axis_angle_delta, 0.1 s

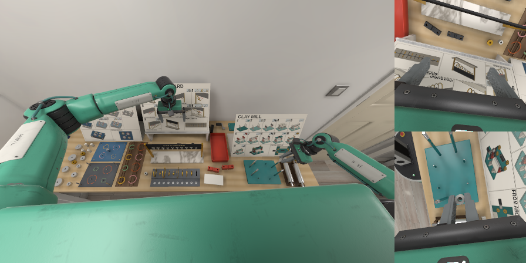R 396 -505 146, 3 41 -91, 100 -7 0, 17. L 606 97 283, 0 0 -100, 0 100 0, 110. Base. Camera 128 -7 836, 58 -4 -82, -6 -100 0

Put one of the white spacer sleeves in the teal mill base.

right position: 0.0 0.0 -0.7; rotation: 0.74 -0.44 -0.51 0.1; gripper: 0.0
left position: 0.0 0.0 0.0
base: 0.0 0.0 0.0
